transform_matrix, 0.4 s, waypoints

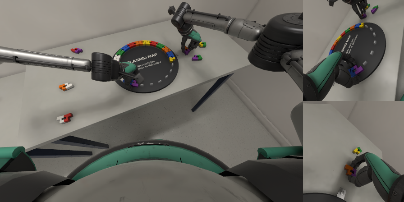R 644 -231 19, 0 0 -100, 37 -93 0, 25, tips 15 27 124, 24 66 125, 7 66 126, -10 43 56, -22 41 51. L 415 71 28, 0 1 -100, -93 36 0, 40, tips 15 -19 124, 24 -74 126, 7 -74 125, -10 -41 61, -22 -39 55. Base. Head -2 58. Camera 107 -3 446, 44 -2 -90, -4 -100 0
right matrix: 0.928 0.373 0.004 0.644 0.373 -0.928 0.002 -0.231 0.004 0.000 -1.000 0.019; gripper: 0.025; thumb: 0.015 0.027 0.124; index: 0.024 0.066 0.125; middle: 0.007 0.066 0.126; ring: -0.010 0.043 0.056; little: -0.022 0.041 0.051
left matrix: -0.365 -0.931 0.003 0.415 -0.931 0.365 0.008 0.071 -0.009 0.000 -1.000 0.028; gripper: 0.040; thumb: 0.015 -0.019 0.124; index: 0.024 -0.074 0.126; middle: 0.007 -0.074 0.125; ring: -0.010 -0.041 0.061; little: -0.022 -0.039 0.055
base: 0.000 0.000 0.000
head: -0.043 1.017

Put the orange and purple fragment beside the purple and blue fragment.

right matrix: 0.865 0.503 0.004 0.636 0.503 -0.865 0.006 -0.223 0.006 -0.004 -1.000 0.063; gripper: 0.010; thumb: 0.016 0.049 0.117; index: 0.022 0.056 0.122; middle: 0.006 0.055 0.121; little: -0.021 0.041 0.051
left matrix: -0.308 -0.952 -0.004 0.417 -0.951 0.308 0.007 0.096 -0.006 0.006 -1.000 0.068; gripper: 0.047; thumb: 0.015 -0.016 0.124; index: 0.024 -0.078 0.126; middle: 0.007 -0.078 0.125; ring: -0.010 -0.041 0.065; little: -0.021 -0.039 0.059
